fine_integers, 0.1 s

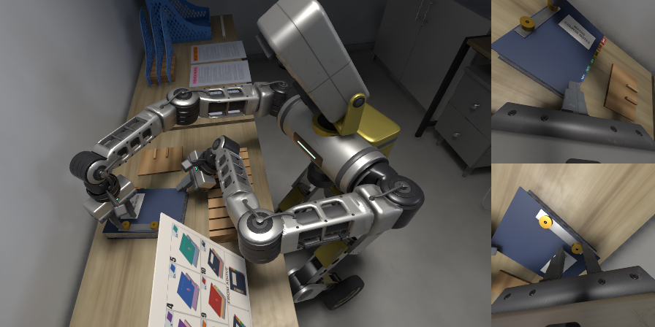R 594 -134 83, 0 0 -100, 89 46 0, 33. L 423 -187 52, 67 -29 -69, -16 -96 25, 0. Base. Camera 470 391 728, -29 -61 -74, -88 47 -5
59386,-13395,8317,16340,26800,30,3299,42289,-18683,5241,26430,-855,10594,0,0,0,0

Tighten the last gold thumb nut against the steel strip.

60125,-13743,8206,9259,29991,-33,3299,42262,-18646,4966,26489,-877,10499,0,-4,-3,1
